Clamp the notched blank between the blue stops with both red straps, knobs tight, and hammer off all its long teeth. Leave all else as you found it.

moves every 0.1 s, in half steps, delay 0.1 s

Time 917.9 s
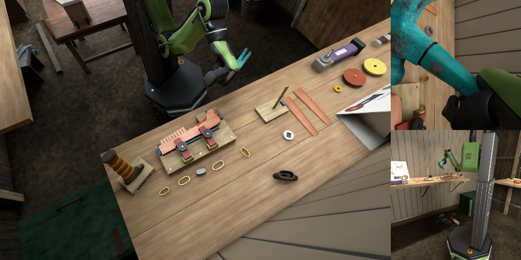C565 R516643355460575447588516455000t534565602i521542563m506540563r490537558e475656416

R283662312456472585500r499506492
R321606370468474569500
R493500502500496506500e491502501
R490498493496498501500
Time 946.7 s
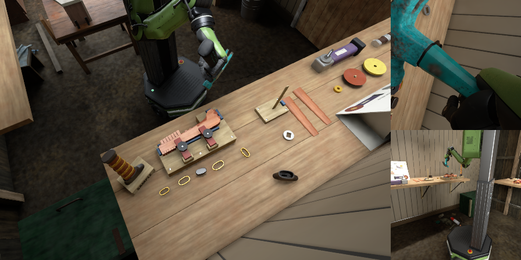C565 R505630349459555427591517462000t534565602i521542563m505540563r490537558e454640420

R507510504e508516501
R507526504e506530500
R507540504e503540503
R507540504e503540503
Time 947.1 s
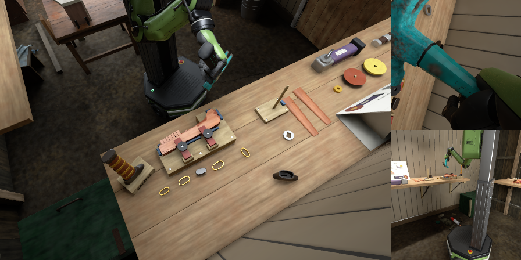C565 R505634349459555427591517462000t534565602i521542563m505540563r490537558e454645421

R506532506503500497500e506536502
R506530506e506536500
R506530506e508538501
R507534504e508538501
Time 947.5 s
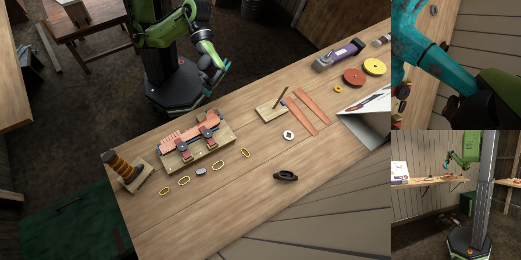C565 R505641349459555427591517462000t534565602i521542563m505540563r490537558e453651421

R509532505i500504495e511536499
R509532505e511536499
R509530505m500510501r499506493e511538499
R507532504e509538499
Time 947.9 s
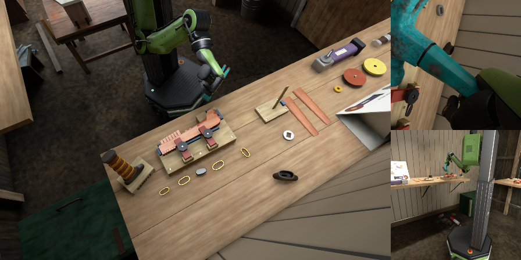C565 R505649349459555427591517462000t534565602i521542563m505540563r490537558e453658421

R507532504e509538499
R506522506e513534498
R506508506e513524498
Rr500506493
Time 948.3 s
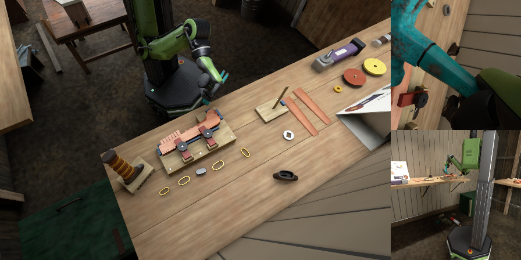C565 R505656349459555427591517462000t534565602i521542563m506540563r490537559e453666421

hold
hold
hold
R527474546507504477500
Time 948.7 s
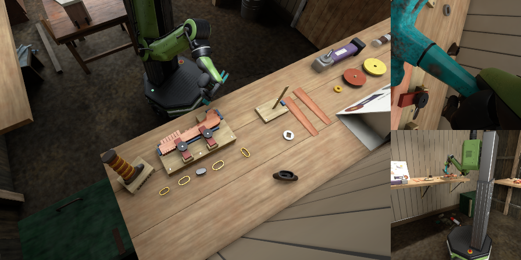C565 R505655349459555427591517462000t534565602i521542563m506540563r490537559e454667420

R545450588512506457500i499504495
R552434613515508446500
R532448590512508456500e534508513
R465518464489502507500e451510489
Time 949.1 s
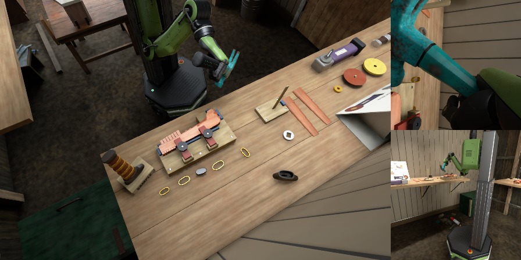C565 R513646365472568432590494458000t534565602i520542563m506540563r490537559e458667423

R387598327468494566500
R318634269462486597500
R286630290466480600500e325452484
R405548423486488544500i500504495e425486493
